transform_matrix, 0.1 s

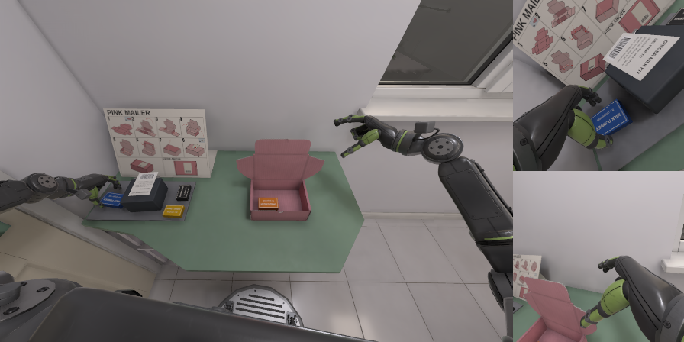R 571 -189 1069, 10 79 -61, 93 14 34, 96, tips 15 -12 123, 24 106 124, 6 106 125, -10 40 66, -21 39 60. L 382 642 835, 0 10 -100, -100 0 0, 71, tips 15 -4 125, 24 -90 125, 7 -90 125, -10 -40 66, -21 -39 59. Base. Head 9 49. Camera 99 13 1406, 65 10 -75, 15 -99 0
right matrix: -0.350 0.931 0.105 0.571 0.602 0.138 0.787 -0.189 0.718 0.339 -0.608 1.069; gripper: 0.096; thumb: 0.015 -0.012 0.123; index: 0.024 0.106 0.124; middle: 0.006 0.106 0.125; ring: -0.010 0.040 0.066; little: -0.021 0.039 0.060
left matrix: -0.002 -1.000 0.002 0.382 -0.995 0.002 0.096 0.642 -0.096 -0.002 -0.995 0.835; gripper: 0.071; thumb: 0.015 -0.004 0.125; index: 0.024 -0.090 0.125; middle: 0.007 -0.090 0.125; ring: -0.010 -0.040 0.066; little: -0.021 -0.039 0.059
base: 0.000 0.000 0.000
head: 0.149 0.849

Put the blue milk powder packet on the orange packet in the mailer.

right matrix: -0.350 0.931 0.105 0.571 0.601 0.138 0.787 -0.189 0.718 0.339 -0.608 1.069; ring: -0.010 0.040 0.067
left matrix: -0.011 -1.000 0.002 0.382 -0.995 0.011 0.095 0.642 -0.095 -0.001 -0.996 0.819; little: -0.021 -0.040 0.058
head: 0.147 0.849
